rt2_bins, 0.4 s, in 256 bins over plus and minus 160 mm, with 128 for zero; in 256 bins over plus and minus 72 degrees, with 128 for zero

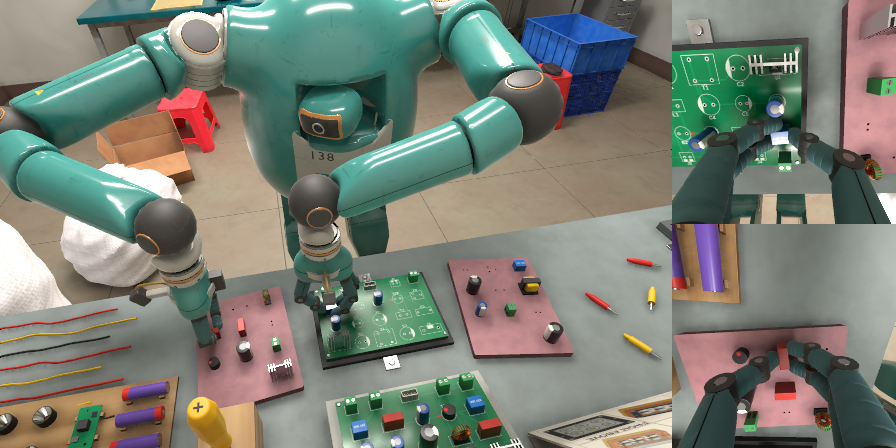R 405 -284 35, -1 -2 -100, -100 -10 1, 6, tips 0 -12 145, 12 10 147, -12 12 146. L 399 -85 34, -1 2 -100, -10 -100 -2, 8, tips 0 12 144, 12 -10 145, -12 -17 145. Base. Camera 808 -127 594, -73 11 -67, 19 98 -4

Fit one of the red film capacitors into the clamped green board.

0 128 128 128 128 128 128 255 128 131 126 128 125 127 128 125 127 128 128 134 128 128 128 255 128 127 128 128 127 128 128 128 128 128 128 128
